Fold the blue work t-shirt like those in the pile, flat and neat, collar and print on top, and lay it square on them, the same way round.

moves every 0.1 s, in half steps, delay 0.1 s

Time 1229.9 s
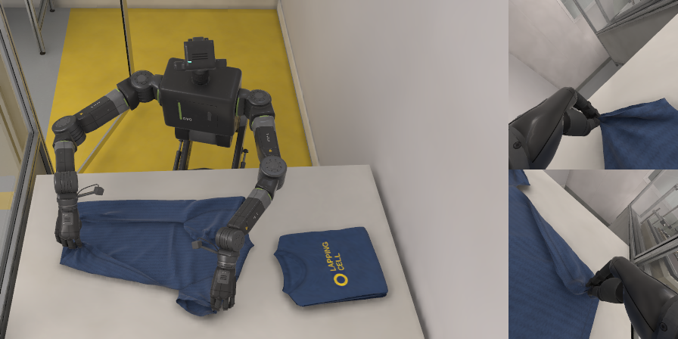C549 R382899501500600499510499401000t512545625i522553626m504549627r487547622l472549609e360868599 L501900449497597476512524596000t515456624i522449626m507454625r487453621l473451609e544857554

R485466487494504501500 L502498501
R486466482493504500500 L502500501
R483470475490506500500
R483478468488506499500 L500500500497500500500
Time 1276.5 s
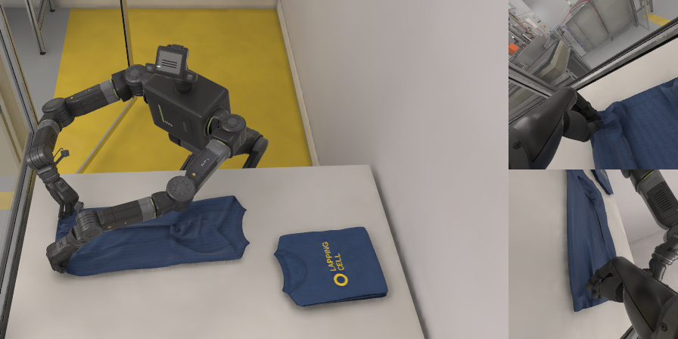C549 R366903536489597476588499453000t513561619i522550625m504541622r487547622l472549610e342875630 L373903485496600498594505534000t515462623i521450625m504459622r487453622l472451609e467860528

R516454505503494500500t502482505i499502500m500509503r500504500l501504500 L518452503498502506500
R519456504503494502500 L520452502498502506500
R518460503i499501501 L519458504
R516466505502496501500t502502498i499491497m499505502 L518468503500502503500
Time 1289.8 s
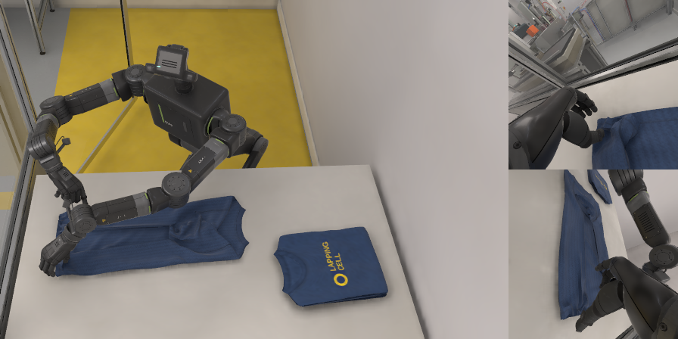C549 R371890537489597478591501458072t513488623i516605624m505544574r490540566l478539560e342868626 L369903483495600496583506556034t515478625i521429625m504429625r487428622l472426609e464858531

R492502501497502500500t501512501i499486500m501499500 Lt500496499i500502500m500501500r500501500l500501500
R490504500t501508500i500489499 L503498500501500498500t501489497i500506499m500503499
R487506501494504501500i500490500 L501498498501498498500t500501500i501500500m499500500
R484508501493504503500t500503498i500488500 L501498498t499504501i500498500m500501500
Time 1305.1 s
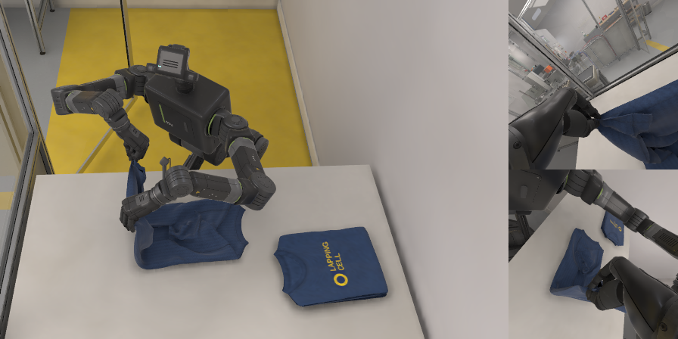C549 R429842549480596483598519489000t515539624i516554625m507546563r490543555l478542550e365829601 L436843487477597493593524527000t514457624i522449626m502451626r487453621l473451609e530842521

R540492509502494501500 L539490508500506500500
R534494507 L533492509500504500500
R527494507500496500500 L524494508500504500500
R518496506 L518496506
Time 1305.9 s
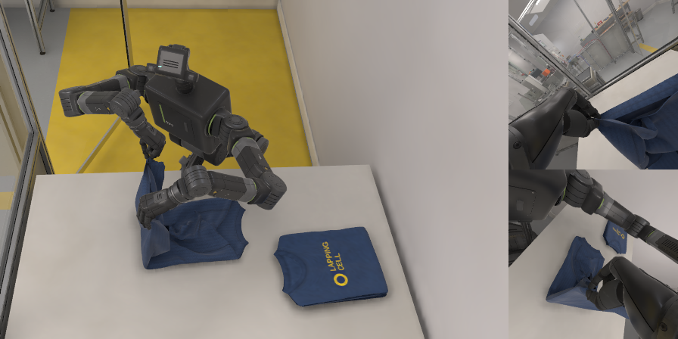C549 R440841551479596484598521495000t515539624i516554625m507546563r490543555l478542550e373826597 L447841489477597494595524522000t514457624i522449626m502451626r487453621l473451609e538843523

hold
hold
hold
R496498505 L498496503
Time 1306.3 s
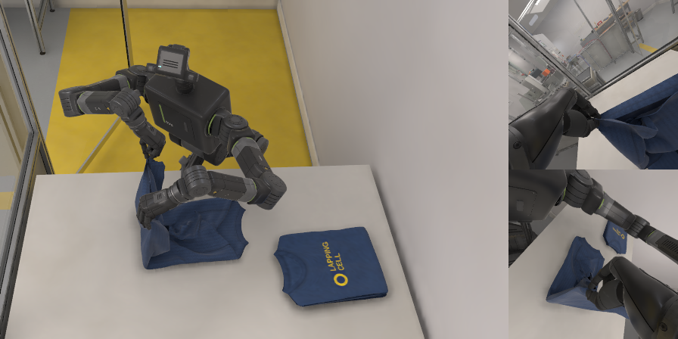C549 R440841551479596484598520495000t515539624i516554625m507546563r490543555l478542550e373826597 L447841489477597494595524522000t514457624i522449626m502451626r487453621l473451609e538843523

L496496505
hold
L499496504
hold
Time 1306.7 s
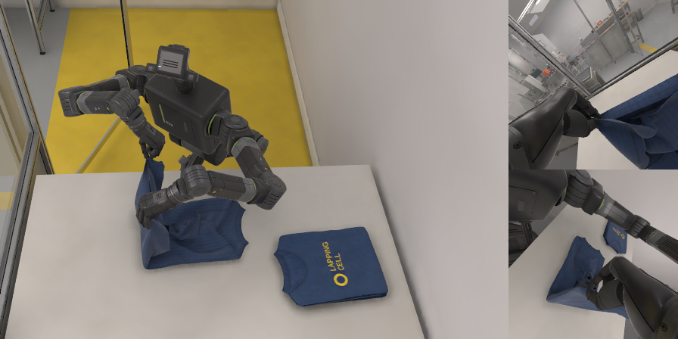C549 R440841551479596484598520495000t515539624i516554625m507546563r490543555l478542550e373827597 L446841489477597494595524522000t514457624i522449626m502451626r487453621l473451609e538843523

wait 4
L498498503
R496498505 L495498504 B500500501
R494498505500502500500 L489498505500502500500 B500500503
R491498506 L486496505 B500501505
R488498506500504500500 L481496506500504500500 B500501507
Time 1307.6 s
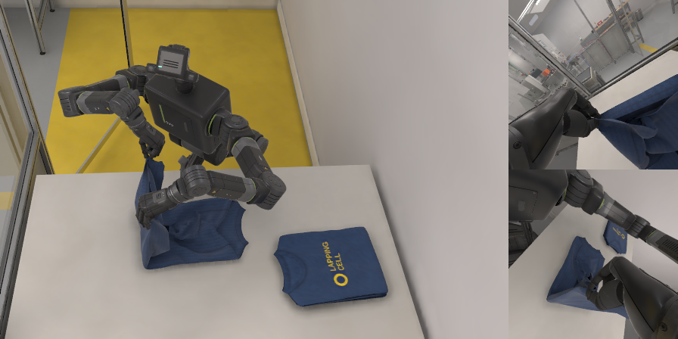C549 R440841551479596484598520495000t515539624i516554625m507546563r490543555l478542550e372827597 L446841489477597494595524522000t514457624i522449626m502451626r487453621l473451609e537843523

R485498507 L478496506500504500500 B499501509
R481498509500504500500 L471498509500506500500 B499501511
R477498511500506500500 L466496510499506502500 B499502512
R477498511500506500500 L461496509499506502500 B499502514
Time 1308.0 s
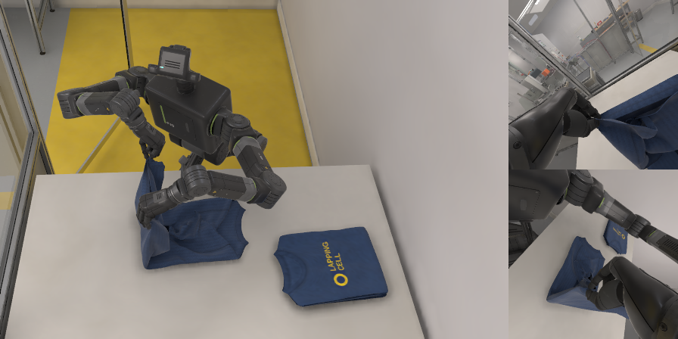C549 R440841551479596484598520495000t515539624i516554625m507546563r490543555l478542550e372827595 L446841489477597495595524522000t514457624i522449626m502451626r487453621l473451609e538843524

R473498510500506500500 L460498508500506500500 B499502515
R472498512500508500500 L456498510500506500500 B499502517
R468498514500508500500 L452498512498508499500 B499502518
R468498514500508500500 L449496512498508499500 B499502519
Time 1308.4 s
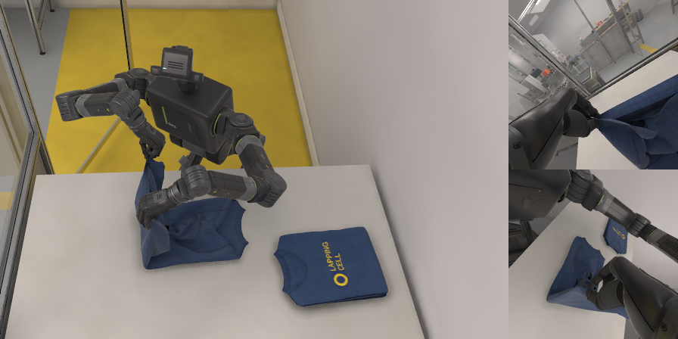C549 R440841551479596484598520495000t515539624i516554625m507546563r490543555l478542550e371828593 L447841489477597495594524522000t514457624i522449626m502451626r487453621l473451609e538842525

R465496514500508500500 L445496512500510500500 B499502520
R463498513500510500500e472498522 L442496512499510502500e455490490 B499503521
R462498515500510500500 L442498512499510502500e457490491 B498503522
R462498515502510501500 L441496514499510502500 B498503522
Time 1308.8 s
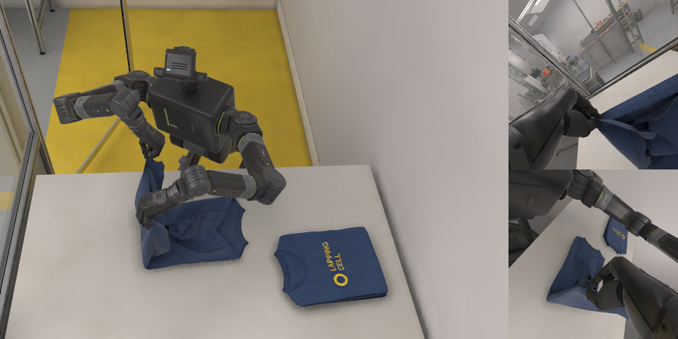C549 R440841551479596484598520495000t515539624i516554625m507546563r490543555l478542550e370829590 L446841489477597494595524522000t514457624i522449626m502451626r487453621l473451609e538841526

R460496518499510502500 L439496515500510500500 B499503523
R458496517500510500500 L436498513500510500500 B499503523
R458498514500512500500 L435500512500510500500 B498503524
R459498515500512500500 L435498515500510500500 B498503524
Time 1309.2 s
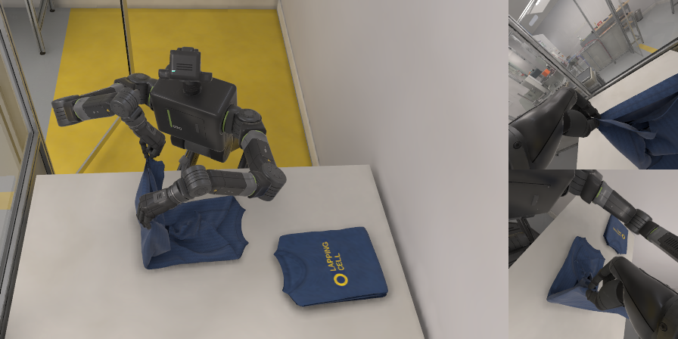C549 R440841551479596484598521495000t515539624i516554625m507546563r490543555l478542550e369829587 L446841488477597495595524522000t514457624i522449626m502451626r487453621l473451609e538839529

R461498516500510500500 L437494516499510502500 B499503524
R459498515500510500500 L438496514499510502500 B499503524
R461500513500510500500 L437500511498510499500e446490496 B498503523
R462498515500510500500 L439498513498510499500e448488497 B498502523
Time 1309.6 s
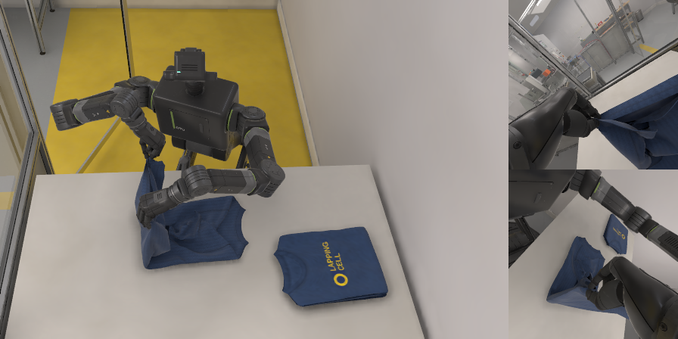C549 R440841551479596484598521495000t515539624i516554625m507546563r490543555l478542550e369831584 L447841489476597494594524522000t514457624i522449626m502451626r487453621l473451609e537839532

R463496517500510500500 L441494514499510502500e448490497 B499502522
R462496515500510500500 L445498512500510500500 B499503521
R465498511502510501500 L446498510500510500500 B499503520
R470500511502508501500 L450500511500508500500 B499502519
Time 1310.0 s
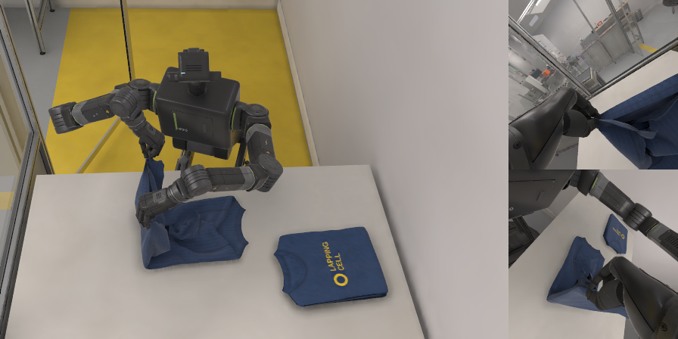C549 R440841551479596484598520495000t515539624i516554625m507546563r490543555l478542550e368832582 L446841489477597494595524522000t514457624i522449626m502451626r487453621l473451609e535836535

R472498512500508500500 L453498510499508502500 B499502518
R471498513499508502500 L455496512499508502500 B499502517
R475496511499506502500e476498522 L460496511500506500500 B499502515
R479496509500506500500e483498517 L464496509500506500500 B499502514
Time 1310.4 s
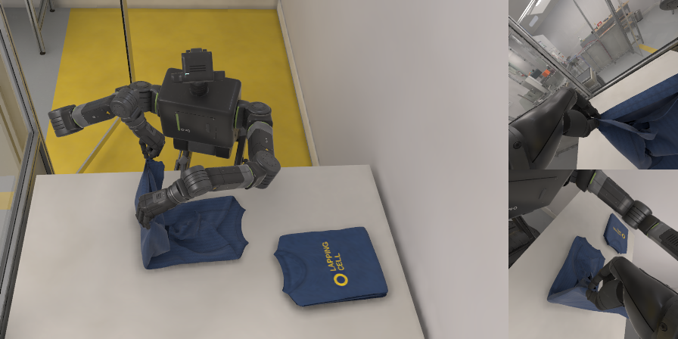C549 R440841551478596484598521495000t515539624i516554625m507546563r490543555l478542550e368833579 L446841489476597494595524521000t514457624i522449626m502451626r487453621l473451609e533836538

R481498509500506500500 L468498507 B499502513
R483500507 L474498506500504500500 B499501511
R485498507500504500500 L478496506500504500500 B499501509
R488498506 L483496507 B500501507
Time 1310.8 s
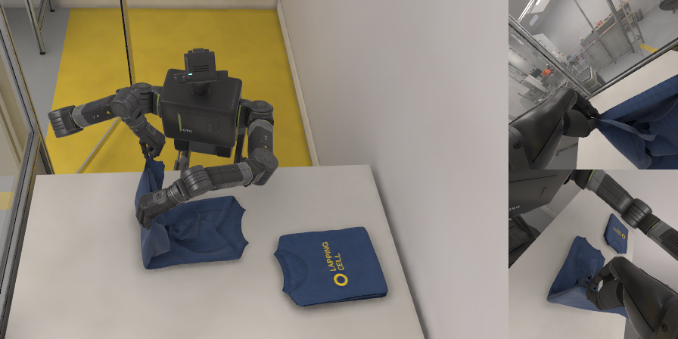C549 R440841551479596484598521495000t515539624i516554625m507546563r490543555l478542550e368833578 L446841489477597495595524522000t514457624i522449626m502451626r487453621l473451609e531835541

R494498505500502500500 L488498506499502502500 B500501505
R498498503 L493498503
L498500503500502500500 B500500501
hold
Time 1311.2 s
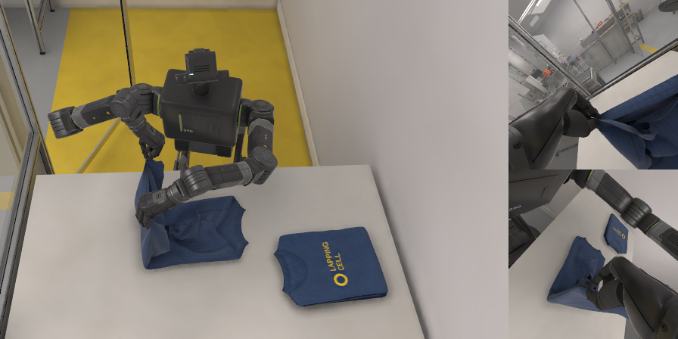C549 R440841551479596484598521495000t515539624i516554625m507546563r490543555l478542550e368833578 L446841489476597494594525522000t514457624i522449626m502451626r487453621l473451609e531835542

hold
hold
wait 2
R509494504500498500500 L509494504
R518490506502496501500 L516492505500502500500
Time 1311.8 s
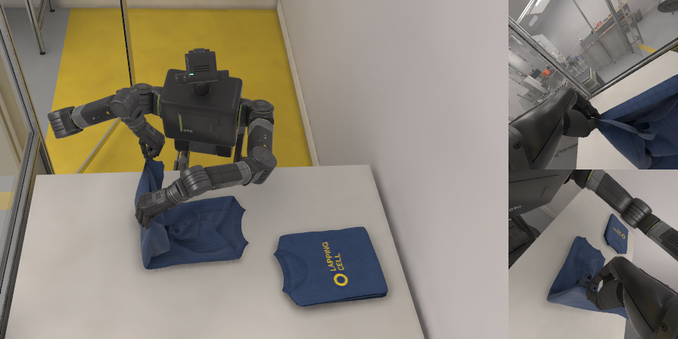C549 R440841551479596484598521495000t515539624i516554625m507546563r490543555l478542550e368833578 L446841489476597495595524521000t514457624i522449626m502451626r487453621l473451609e530835542

R530484507502494501500 L528488506499504502500
R537482507502492501500 L537488507499506502500
R547484510502490501500 L549488508500508503500
R556486511503488502500 L555490510500510503500
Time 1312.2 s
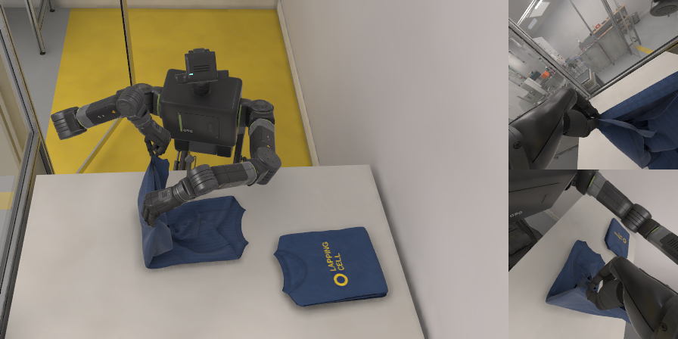C549 R445838552479597484598521500000t515539624i516554625m507546563r490543555l478542550e372831575 L451839490476597495595525518000t514457624i522449626m502451626r487453621l473451609e534835542

R563492511502488504500 L559496511500512503500
R565500513502486504500 L561504512499512502500
R565512513503486502500 L563516511500512500500
R565524513503486502500e548496475 L562526513502512501500
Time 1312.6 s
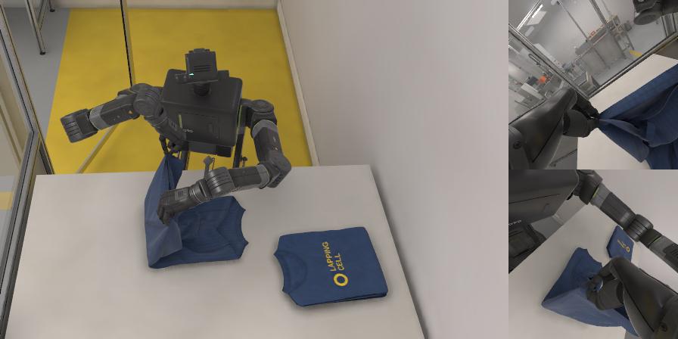C549 R457838554478596484597524509000t515539624i516554625m507546563r490543555l478542550e381828569 L463839491474596496596526511000t514457624i522449626m502451626r487453621l473451609e542838542

R565534513502488504500 L558536512502512501500e551532505
R562540513502488504500 L556540511499512502500
R557542514503488502500 L553540512499510502500
R551544512503488502500 L546542511502510501500
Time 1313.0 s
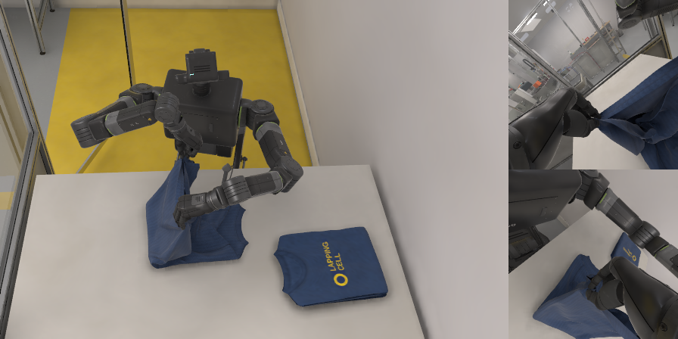C549 R470845556477596484595526518000t516539624i516554625m507546563r490543555l478542550e391827564 L474847493472596498596528503000t514457624i522449626m502451626r487453621l473451609e553844542

R542542511502490501500 L537540510502510501500
R536540509500490503500 L531538508502508501500
R526536509502492501500 L524534508499506502500
R521530508500494500500 L520528507499506502500
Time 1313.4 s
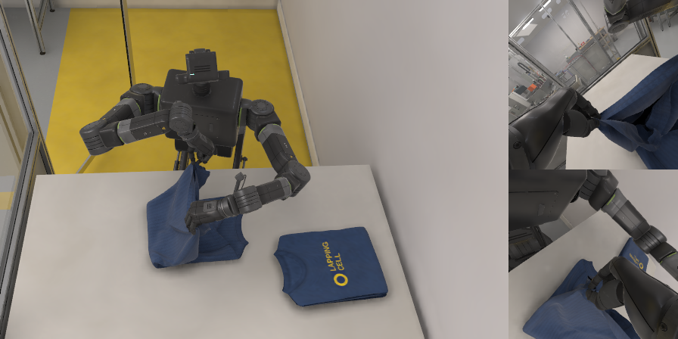C549 R479854558476596484593528526000t516539624i516554625m507546563r490543555l478542550e398831560 L482855495471596501596529498000t514457624i522449626m502451626r487453621l473451609e560851544

R515524506500496500500 L514520505
R509516504 L509514504
R503508502500498500500 L504506505501502498500
hold
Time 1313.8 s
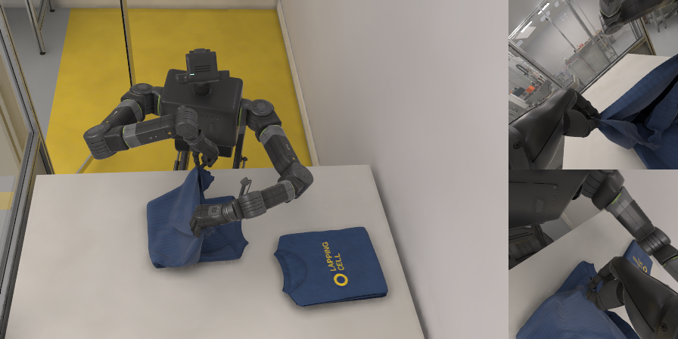C549 R482858558476596484592528528000t516539624i516554625m507546563r490543555l478542550e401834559 L485859495471596501595529496000t514457624i522449626m502451626r487453621l473451609e563855545

R498498503
L496498502500500500500
hold
L499498502
hold
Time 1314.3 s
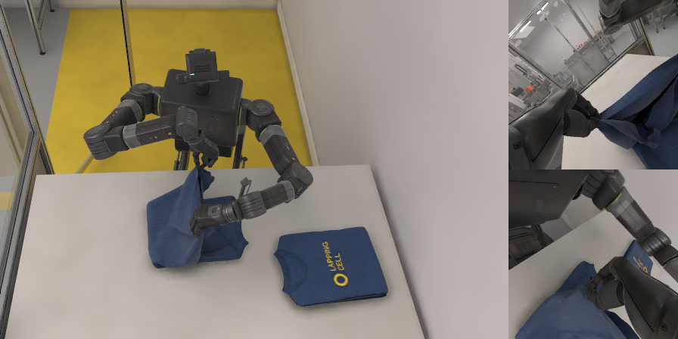C549 R482859558476596484592528528000t516539624i516554625m507546563r490543555l478542550e401834559 L485859495471596502596529495000t514457624i522449626m502451626r487453621l473451609e563855545

hold
hold
hold
hold
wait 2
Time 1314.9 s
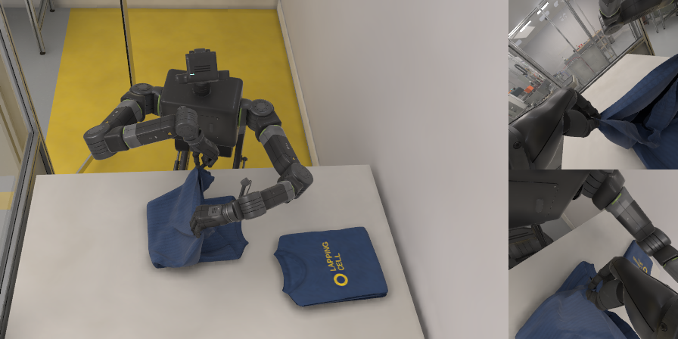C549 R482859558476596484592528528000t516539624i516554625m507546563r490543555l478542550e401834559 L485860495471596502596529495000t514457624i522449626m502451626r487453621l473451609e563855545

hold
R505502504 L502502504
R509508504500498500500 L509508504499502502500
R518516506500496503500 L516516505499504502500
R524522508500494503500 L521522505500506500500
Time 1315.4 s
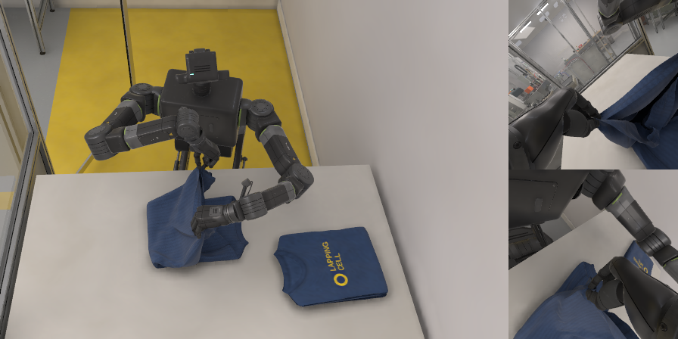C549 R483860558476596484592528529000t516539624i516554625m507546563r490543555l478542550e402834558 L486861496470596501595530495000t514457624i522449626m502451626r487453621l473451609e563856545

R533528509500492503500 L525530506500506500500e519514508
R535534510500490503500 L530536507502506501500
R539542511500490503500 L534542507500508503500
R539546511502488501500e539516491 L535546510500510503500
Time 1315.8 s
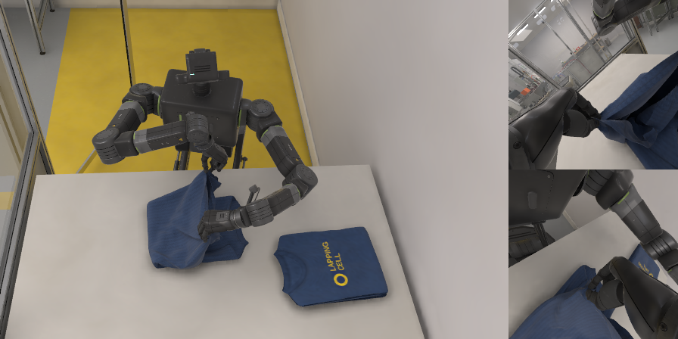C549 R490866560475595483589530535000t516539624i516554625m507546563r490543555l478542550e408836556 L492868496470595503595530491000t514457624i522449626m502451626r487453621l473451609e567860547

R539548511502488501500e536520491 L533550509500510500500t506468483
R536550511500488503500 L531550508500510500500
R535552510500490503500 L531550508499510502500
R533554509502488504500e535512496 L531550508500510503500
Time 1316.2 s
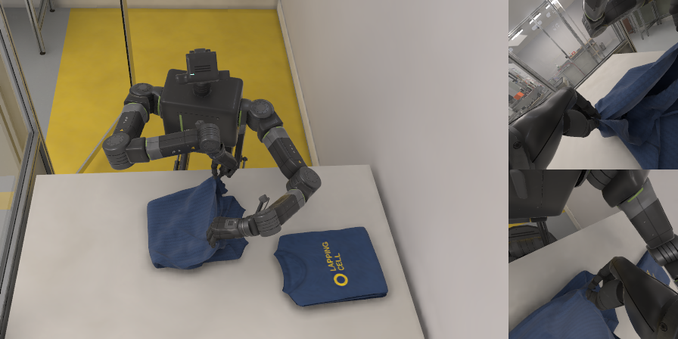C549 R498877561474595482585531542000t516539624i516554625m507546563r490543555l478542550e415840554 L499878498469595505594531484000t514457624i522449626m502451626r487453621l473451609e571865550

R533554509502488504500e532492501 L527552510500510503500
R530554509502488504500e532494501 L526554509500510503500
R526554509502490504500t501517494i503483493e533508499 L523552509500510503500
R520552507502490504500t501515494i503485493 L520550507502508501500
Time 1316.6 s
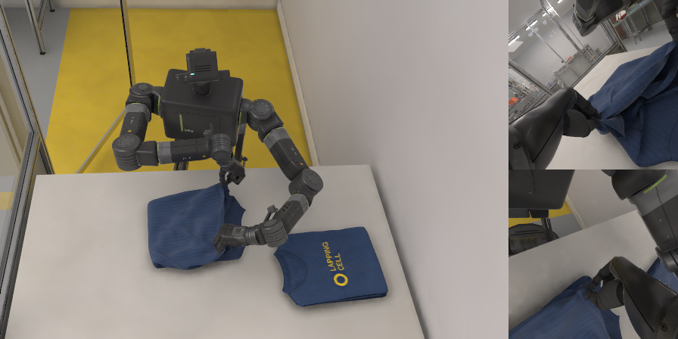C549 R504888563472594481581533549000t516539624i516554625m507546563r490543555l478542550e422841554 L505889499467594507592534478000t514457624i522449626m502451626r487453621l473451609e574871552

R514546505500492503500t501514495i503486494 L514544505502508501500
R510542507500492500500 L509540504500508500500
R505540506500494500500 L506536505500506500500
R504534505500494500500 L505532504500506500500
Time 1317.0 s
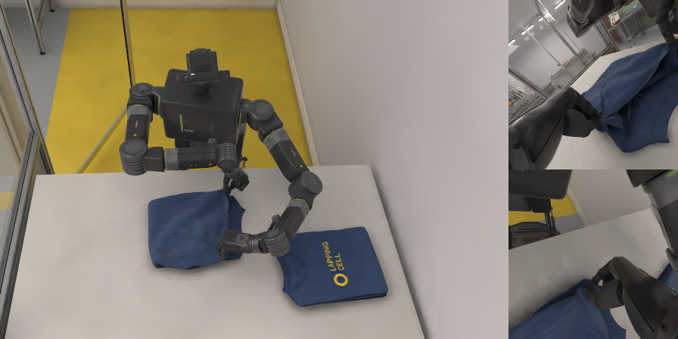C549 R508898563472594480577534554000t517539624i518555625m507546563r490543555l478542550e427846554 L508898500467594510590535473000t513457624i522449626m502451626r487453621l473451609e575875554

R503528502 L503526502
R503522502498496499500 L503522502498504499500
R500518503 L502516504498504499500
R499514504500496500500 L500512503
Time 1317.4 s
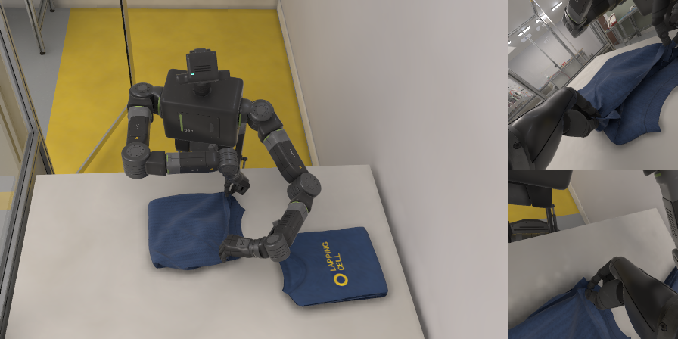C549 R508903564472594479575535556000t517539624i518555625m507546563r490543555l478542550e428849553 L509904500467594511589534471000t513457624i522449626m502451626r487453621l473451609e574878554

R498506503500498500500
hold
hold
R499498502
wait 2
L500498503
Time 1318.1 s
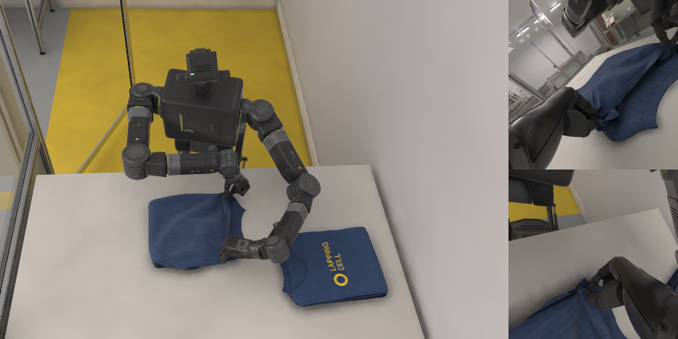C549 R508905564472594479575535557000t517539624i518555625m507546563r490543555l478542550e429851553 L509905500467594511589534470000t513457624i522449626m502451626r487453621l473451609e573879554

L502498504500502500500
L504496505
L508496506500502500500
L511496505500504500500
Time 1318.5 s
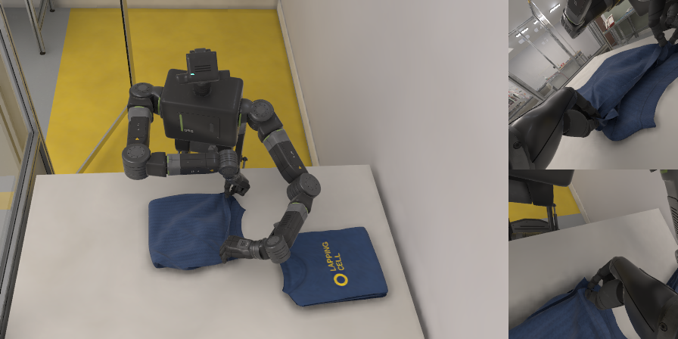C549 R508905564472594479575535557000t517539624i518555625m507546563r490543555l478542550e429851553 L510905500467594511589534469000t513457624i522449626m502451626r487453621l473451609e574879554

L513496507e506492499
L511496505500504500500
L513496507500504500500
L510496507500504500500
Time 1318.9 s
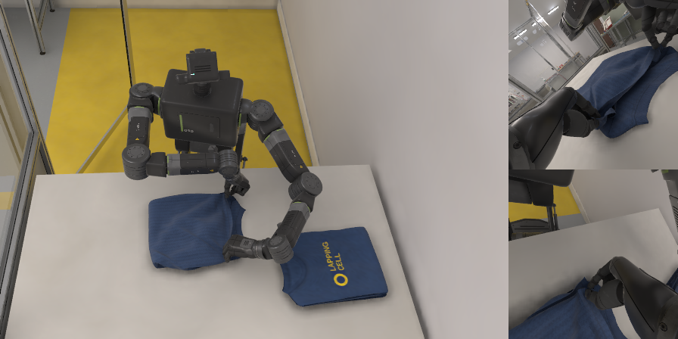C549 R508905564472594479575535557000t517539624i518555625m507546563r490543555l478542550e429851553 L512905501468594512588535467000t513457624i522449626m502451626r487453621l473451609e575877555

L510496507
L505496506501502498500
L504496505
L500496503500502500500
